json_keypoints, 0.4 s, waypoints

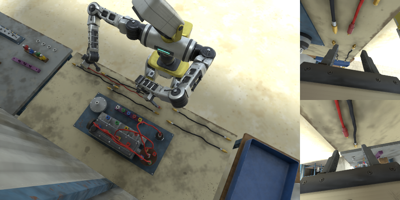R 248 -550 81, -2 -64 -77, 100 -3 0, 60. L 288 69 82, 5 64 -77, -100 8 1, 60. Base. Camera 716 200 1176, -35 -16 -92, -43 90 1
{"right": {"points": [250.4, -473.7, 173.0, 208.1, -549.1, 80.7, 288.1, -551.5, 80.6]}, "left": {"points": [282.8, -8.1, 174.5, 248.3, 71.7, 82.6, 328.2, 65.5, 82.1]}, "base": [0.0, 0.0, 0.000]}

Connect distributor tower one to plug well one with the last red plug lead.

{"right": {"points": [246.5, -483.8, 168.6, 204.3, -559.9, 76.7, 284.4, -562.1, 76.7]}, "left": {"points": [276.0, -12.4, 166.9, 243.0, 69.8, 76.6, 322.7, 62.2, 76.1]}}
